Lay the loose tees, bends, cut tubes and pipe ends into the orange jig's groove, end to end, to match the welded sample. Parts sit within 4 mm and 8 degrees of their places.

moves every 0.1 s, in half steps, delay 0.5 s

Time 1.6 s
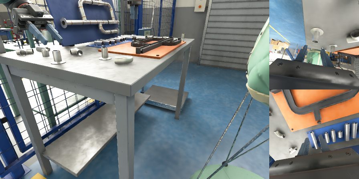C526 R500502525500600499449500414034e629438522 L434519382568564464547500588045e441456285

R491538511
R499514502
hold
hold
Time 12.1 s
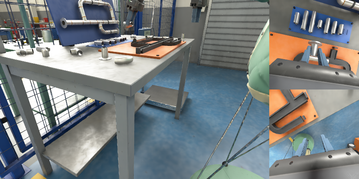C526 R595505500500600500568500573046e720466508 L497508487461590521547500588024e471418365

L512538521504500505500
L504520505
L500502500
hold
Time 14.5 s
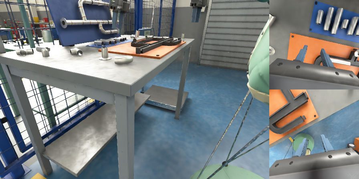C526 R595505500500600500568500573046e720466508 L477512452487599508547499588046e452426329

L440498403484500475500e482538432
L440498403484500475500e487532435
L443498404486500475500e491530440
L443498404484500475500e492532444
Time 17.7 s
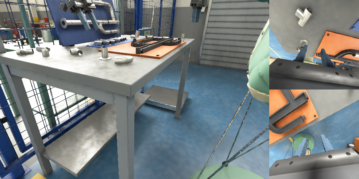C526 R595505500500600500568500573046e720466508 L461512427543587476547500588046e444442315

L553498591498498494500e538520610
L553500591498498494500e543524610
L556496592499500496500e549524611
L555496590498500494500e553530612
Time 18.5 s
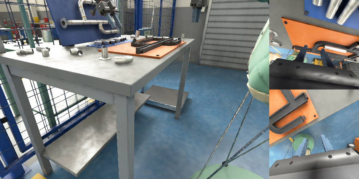C526 R595505500500600500568500573046e720466508 L483512468550582473547500588046e456446356

L555498590499500496500e592538609
L555496588499500496500e602540606
L547496574e598538594
L535496554
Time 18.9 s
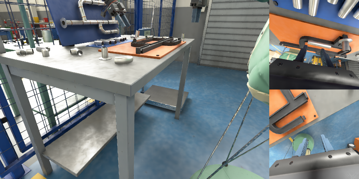C526 R595505500500600500568500573046e720466508 L493511486554579471547500588046e464450372

L518496526502500499500
hold
hold
hold
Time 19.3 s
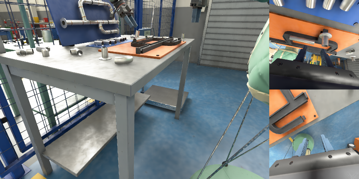C526 R595505500500600500568500573046e720465508 L504512505556577470547500588046e480455393

L502514499
L502530501501500502500
L500542500
L499542498
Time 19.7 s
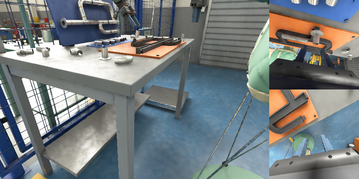C526 R595505500500600500568500573046e719465509 L507512511556577470547500588046e488458400

L501532496
L503520495e522524519
L501506496e524514518
hold
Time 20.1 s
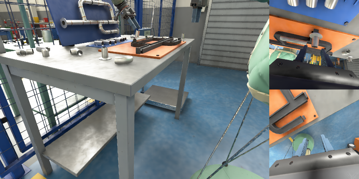C526 R595505500500600500568500573046e720466508 L507517512556578470547500588046e489461401

hold
L501498498500500500460
L501498496500500500460
L501498496500500500460
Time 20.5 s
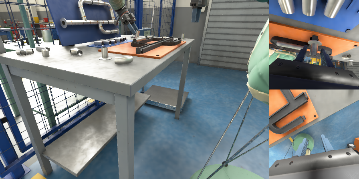C526 R595505500500600500568500573046e720465508 L507523512556577470547500588046e488464402

L501496496500500500460
hold
hold
hold
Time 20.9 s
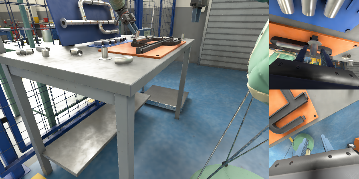C526 R595505500500600500568500573046e719466508 L507523512556578470547500588046e489463402

hold
L499478496503500503500
L499458496507500510500
L501452496517498530500
L503456495527498548500e488406472
L502460493533500557500e493390469
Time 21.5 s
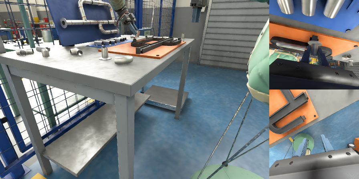C526 R595505500500600500568500573046e719466508 L507523512556577470547500588024e489464402

L504462493533500557500e506392471
L507472490533500557500e517396474
L511480486534500559500
L510498485534500559500
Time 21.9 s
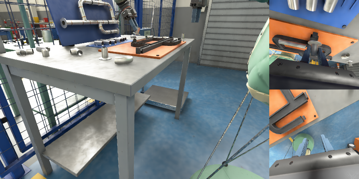C526 R595505500500600500568500573046e720465508 L507515511538590479547501589024e485449396

L509516487534500559500e562416507
L506526492531500558500e578434523
L505526494531500556500e563470530
L503526495526500547500e532510530
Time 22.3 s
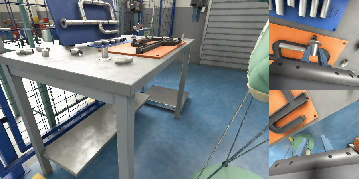C526 R595505500500600500568500573046e720466508 L508510510496600502547500589024e487423387

L499522496520500532500e510530528
L497512497509500516500e502528522
hold
hold
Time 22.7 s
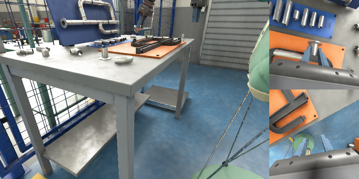C526 R595505500500600500568500573046e719465509 L510515509456587523547500588024e499407389

hold
hold
hold
L499512498e485540513
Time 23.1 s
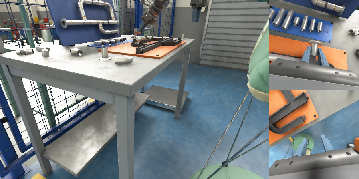C526 R595505500500600500568500573046e719465509 L509519508444577530547500588024e500410391

L499526498e471562515
L498532499e478558517
L498528499502500501500
L499522498
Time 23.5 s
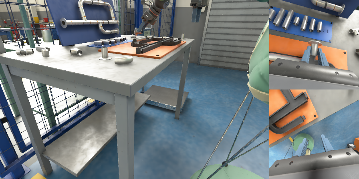C526 R595505500500600500568500573046e719465509 L510519508444577530547500588024e500410391

L499516498
L499506498
hold
hold
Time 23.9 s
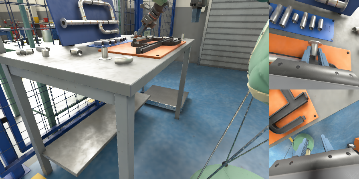C526 R595505500500600500568500573046e719465509 L509525509443577530547500588024e496418392

hold
L499500498500500500510
hold
hold
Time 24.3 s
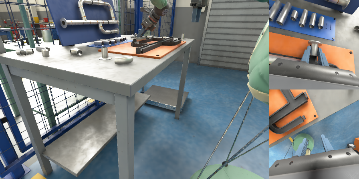C526 R595505500500600500568500573046e719465509 L509528509443576530547500588024e495419393

hold
L501484496
L501460496
L489440491499500496500e494482485
L469430478495500491500e476478467
L446438466492500486500e452490451
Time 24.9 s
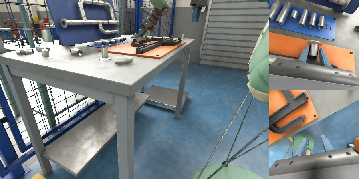C526 R595505500500600500568500573046e719465509 L509528509443577530547500588034e495420393

L429458456488500481500e434510444
L416478449486500475500e427524442
L414488448486500475500e427532442
L413494446486500475500e429538443
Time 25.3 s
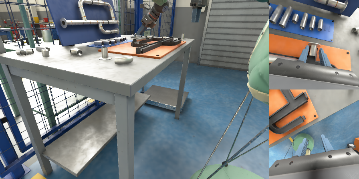C526 R595505500500600500568500573046e719465509 L509522508444577530547500588034e495416390

L415496445484500475500e437542448
L413496446484500475500e442546450
L416498447486500475500e447548455
L413502446486500475500
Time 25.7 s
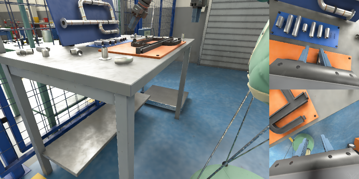C526 R595505500500600500568500573046e719465509 L495513500455586524547500588034e482414376

L415508445486500475500
L420520448487500477500e462560476
L424536453487498477500e469564486
L439546463488498481500e479560498
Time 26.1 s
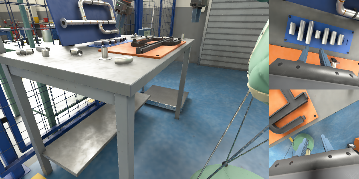C526 R595505500500600500568500573046e720466508 L477512489472595515547500588034e468420362

L464550475492500488500
L486536487
L498516494
L501500498
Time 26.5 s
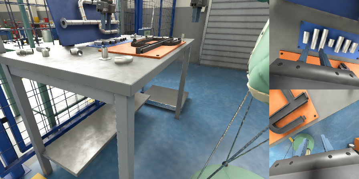C526 R595505500500600500568500573046e720466508 L457516476492600505547500588034e456432349

L501496498500500500500
hold
L501504498
L503516497500498500500
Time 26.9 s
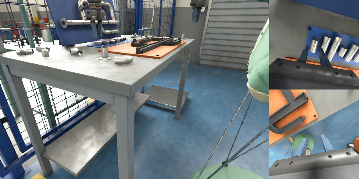C526 R595505500500600500568500573046e720466508 L451525472500600500547500588034e454438348

L505528496500496500500
L503534497
L501530498
L499520498e505516517
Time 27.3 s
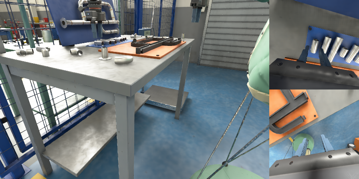C526 R595505500500600500568500573046e720466508 L451525472500600500547500588034e454438348

L501508498
hold
hold
L499496498500500500466
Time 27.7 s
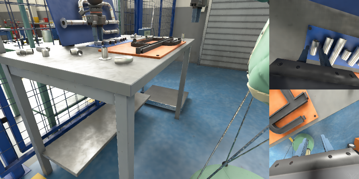C526 R595505500500600500568500573046e720466508 L451531472500600500545500589034e453441349

hold
hold
hold
hold
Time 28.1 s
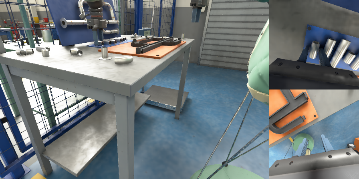C526 R595505500500600500568500573046e720466508 L452534472500600500545500589034e454442350

hold
L499472496
L503446495
L516420491e508470498
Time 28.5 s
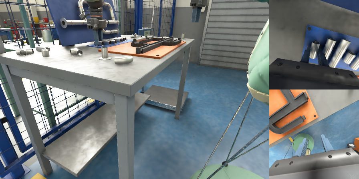C526 R595505500500600500568500573046e720466508 L452534472500600500545500589024e454442350

L535412486e511458495
L560422476e510458491
L584448467e508466491
L596470464500502500500e507474494
L600482463e508478498
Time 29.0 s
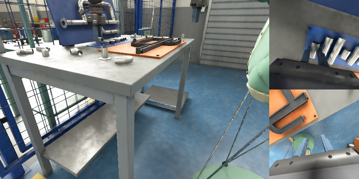C526 R595505500500600500568500573046e720466508 L452527472500600500545500589024e454440349

L601492462e507484502
L603496462e508486506
L605500461e509488510
L603504462e513488515
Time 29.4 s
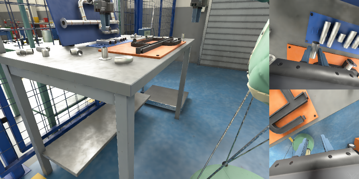C526 R595505500500600500568500573046e720466508 L466513467500600500546500589024e455429344

L600510463499502498500e512492519
L596520464e511498524
L573532471e508508527
L546536480
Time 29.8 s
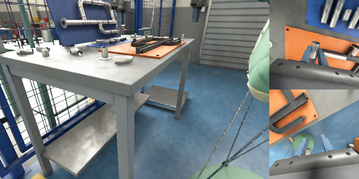C526 R595505500500600500568500573046e720465508 L488512460499600500546500589024e457423342

L520522490
hold
L501498498
hold
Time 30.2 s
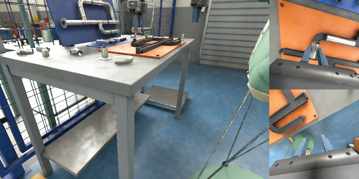C526 R595505500500600500568500573046e720466508 L508516453500600500547500588024e459419343

hold
hold
L499512498
L499526498
L499534498
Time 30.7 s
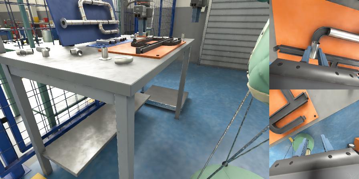C526 R595505500500600500568500573046e720466508 L512520452500600500547500588024e460421346

L499528498
L501524498
L501516498
L501508496
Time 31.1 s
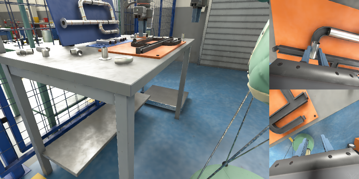C526 R595505500500600500568500573046e720466508 L513523452500600500547500588024e459422347

Le503504512
hold
hold
L501498498500500500510
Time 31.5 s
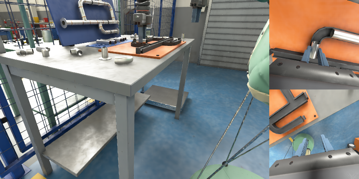C526 R595505500500600500568500573046e720466508 L512529452500600500547500588024e459425348

hold
hold
L499498498
R498496494 L499494498
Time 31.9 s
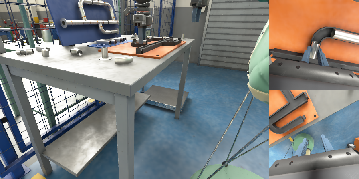C526 R595505500500600500568500573046e720465508 L512529452500600500547500588024e459425348

R480496481 L499472498
R458496464502500501500 L499444496
R436496444506500505500 L491416492500492500500e507466481
R420498432509500510500 L482400489500484500512e508456471
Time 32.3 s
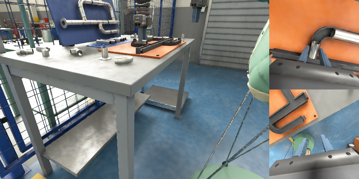C526 R595505500500600500568500573046e720465508 L512529452500600500547500588034e459425348

R414496427512500513500 L461400480500476500500e502458456
R414496427512500513500 L441416469500472500500e495470445
R412498426512500513500e395424526 L420436461500470500500e485482436
R410498426513500515500e388424522 L408458456500470500500e482494432
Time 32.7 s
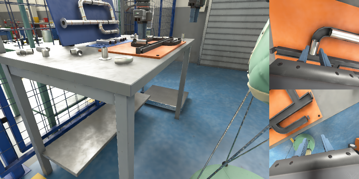C526 R589505496500600501568500573046e715461511 L512522452500600500546500589034e459423347

R410496426513500515500e380428516 L402478451500468500500e479504435
R414496427513500515500e374436512 L402490449500468500500e480510439
R415496429513498515500e369440507 L402496451500470500500e481512443
R414498427513498515500e360442499 L401496452501470502500
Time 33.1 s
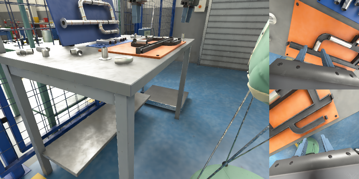C526 R570505479490599510568499573046e692442518 L500502446500600500527500596046e459412331

R414498427513500515500e356446492 L401496452501470502500
R412496426513500515500e351452483 L398498449500468500500
R412496428513500515500e353458476 L402500449500468500500
R415498429513500515500e356466469 L402500451498470501500
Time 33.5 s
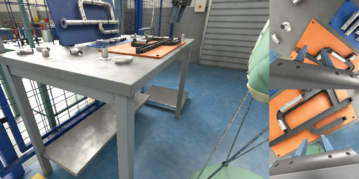C526 R554505465481597518568499573046e673430519 L482500437501600500507500600046e456412319

R417496430513500515500e358470462 L403502453499470502500
R415496429513498515500e355476453 L405508453501472502500
R415496429512498513500e362482449 L426516461501480502500
R415498429512500513500e365488444 L448524473500490500500
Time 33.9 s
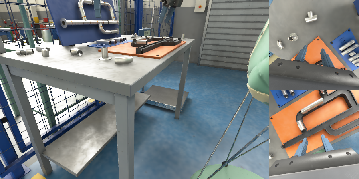C526 R535505450472592527568499573046e643417516 L461500426501600500484500599046e453413305

R417498430513500515500e369494436 L476516488
R417498430513500515500e377496434
R417498430513500515500e381500428
R417498430515498514500e386504425
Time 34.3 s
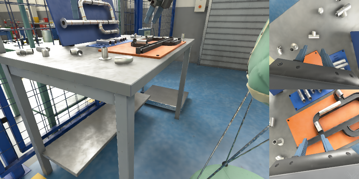C526 R515505432462585536568500573046e607407504 L439502415500600500463500593046e451417292

R418504432515498514500e392510423
R418514432512500513500e394518421
R423532437510500514500e397532424
R436548446510498512500e408542433
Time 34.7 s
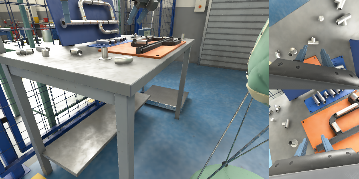C526 R497505417454577544568500573046e581404488 L436505414501600500462500592046e451419291

R458556464
R482552482503500503500
R497532497
hold
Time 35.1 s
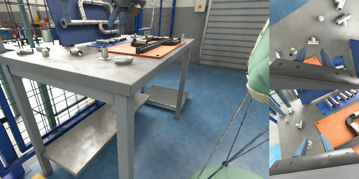C526 R482508404448569550568499573046e565405474 L436505414501600500462500593046e451419291

hold
hold
hold
L502498499
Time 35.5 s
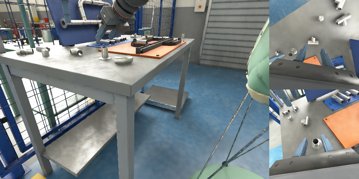C526 R474519397444565552568499573046e550412463 L436505414501600500462500593046e451419292

L502498501
L505498503
L505496503
hold
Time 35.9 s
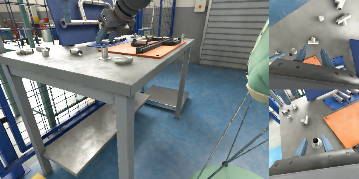C526 R474520397444564552568499573046e549414463 L436505414500600500462500593046e451419291

hold
hold
R502516501
R502534501e481530499
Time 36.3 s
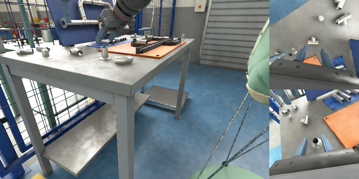C526 R474520397444565552568499573046e549414463 L436505414500600500462500593046e451419292

R502546501e479534498
R502546501
R504536499
R504522499
hold
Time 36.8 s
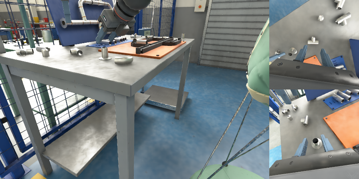C526 R474521397444564552568499573046e549415463 L436505414500600500462500593046e451419292

R502500501
R502498499500500500460
R502498499500500500460
R502496501500500500460
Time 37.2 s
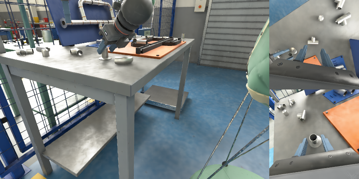C526 R474531397444564552568499573046e544421462 L436505414501600500462500593046e451419292

R502496501500500500466
hold
hold
hold
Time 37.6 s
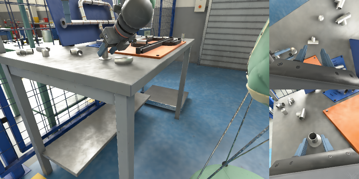C526 R474532397444565552568499573045e544422462 L436505414500600500462500593046e451419292

hold
R502470499498502501500
R504444501495506497500e520476511
R510428505481522485500e531480528
R516426506464538471500e537498548
R526434511455544467500e542518565
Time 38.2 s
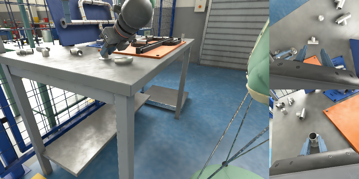C526 R474532397444565552568499573025e544422462 L436505414500600500462500593046e451419292

R536442517450548471500e547532574
R547456524447550474500e554546584 L502498501
R552468527446548478500e562556590
R558476529443548483500
